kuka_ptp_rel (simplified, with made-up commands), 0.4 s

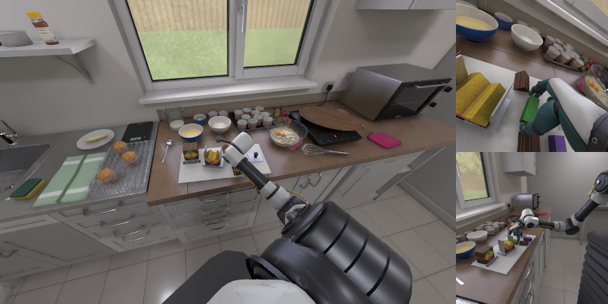R joints 8 33 103 10 -79 58, 477 -448 946, 13 12 -98, 66 -75 0, 62, tips 15 7 125, 24 84 126, 6 84 125, -10 40 66, -22 39 60. Torso joints 419. Base. Head -40 43. Camera 57 -58 1527, 55 -47 -69, -64 -77 0

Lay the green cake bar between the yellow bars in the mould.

GRIP(44.2)
SET_thumb({thumb_x 0.2, thumb_y 0.4, thumb_z 0.0})
SET_index({index_x 0.0, index_y -1.2, index_z 0.0})
SET_middle({middle_x 0.4, middle_y -1.6, middle_z 0.1})
